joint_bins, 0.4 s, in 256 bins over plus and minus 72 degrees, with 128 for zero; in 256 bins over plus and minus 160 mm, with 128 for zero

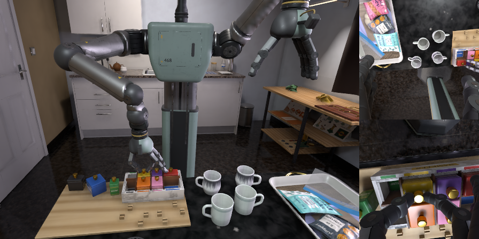R joints 82 31 -111 105 -65 -12 64, 447 -122 842, -1 6 -100, -14 99 6, 11, tips 0 -16 144, 23 81 144, 0 13 146, -23 87 141. L joints 144 28 -140 85 -78 47 -139, 567 292 1255, 0 0 -100, 0 -100 0, 126, tips 0 76 145, 23 -74 147, 0 -74 147, -23 -74 147. Torso joints 804. Base. Camera 1136 40 1322, -93 -3 -35, -4 100 2

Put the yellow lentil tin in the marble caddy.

128 128 128 128 128 128 128 22 128 119 131 128 129 128 128 142 134 128 128 128 128 128 128 128 128 128 128 255 128 128 128 128 128 128 128 128 128 128 128 128 128 128 128 128
